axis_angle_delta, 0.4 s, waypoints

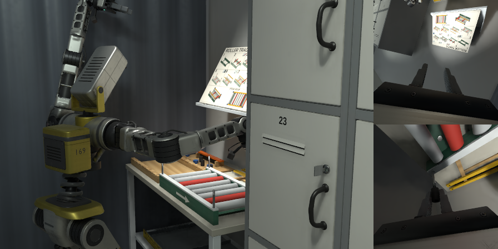R 294 -686 139, 35 -38 -85, 74 68 0, 19. L 312 43 757, 40 -87 -28, 88 45 -13, 41. Camera -979 -1347 551, 76 63 -16, 63 -77 -1

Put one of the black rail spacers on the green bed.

right position: -0.1 -0.2 -0.9; rotation: 0.00 0.00 1.00 0.5; gripper: 0.0
left position: 0.0 0.0 0.0
